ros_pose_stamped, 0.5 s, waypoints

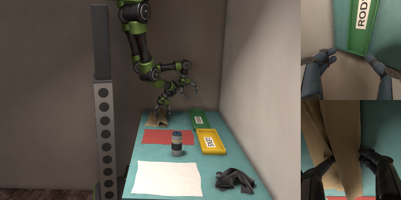R 319 96 824, 0 0 -100, 97 -23 0, 53, tips 0 -43 146, 12 27 147, -12 27 147. L 554 139 967, 48 -12 -87, -84 22 -50, 69, tips 0 44 145, 12 -42 146, -12 -43 146. Base. Camera -136 -1674 1491, 19 94 -28, 98 -20 -1
right_pose: {position: {x: 0.3186, y: 0.0958, z: 0.8243}, orientation: {x: -0.785, y: -0.620, z: 0.001, w: 0.002}}
right_gripper: {position: 0.0529}
right_thumb: {thumb_x: 0.0000, thumb_y: -0.0433, thumb_z: 0.1458}
right_index: {index_x: 0.0115, index_y: 0.0267, index_z: 0.1472}
right_middle: {middle_x: -0.0115, middle_y: 0.0267, middle_z: 0.1470}
left_pose: {position: {x: 0.5537, y: 0.1390, z: 0.9673}, orientation: {x: -0.591, y: 0.764, z: -0.202, w: 0.160}}
left_gripper: {position: 0.0691}
left_thumb: {thumb_x: 0.0000, thumb_y: 0.0437, thumb_z: 0.1453}
left_index: {index_x: 0.0115, index_y: -0.0424, index_z: 0.1463}
left_middle: {middle_x: -0.0115, middle_y: -0.0428, middle_z: 0.1464}
base: {forward: 0.0000, left: 0.0000, turn_left: 0.000}

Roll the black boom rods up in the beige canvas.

right_pose: {position: {x: 0.3185, y: 0.0956, z: 0.8235}, orientation: {x: -0.785, y: -0.620, z: 0.001, w: 0.002}}
right_gripper: {position: 0.0380}
right_thumb: {thumb_x: 0.0000, thumb_y: -0.0446, thumb_z: 0.1450}
right_index: {index_x: 0.0115, index_y: 0.0168, index_z: 0.1463}
right_middle: {middle_x: -0.0115, middle_y: 0.0181, middle_z: 0.1463}
left_pose: {position: {x: 0.5535, y: 0.1389, z: 0.9673}, orientation: {x: -0.591, y: 0.764, z: -0.202, w: 0.161}}
left_gripper: {position: 0.0693}
left_thumb: {thumb_x: 0.0000, thumb_y: 0.0439, thumb_z: 0.1453}
left_index: {index_x: 0.0115, index_y: -0.0427, index_z: 0.1463}
left_middle: {middle_x: -0.0115, middle_y: -0.0427, middle_z: 0.1462}
base: {forward: 0.0000, left: -0.0002, turn_left: 0.000}
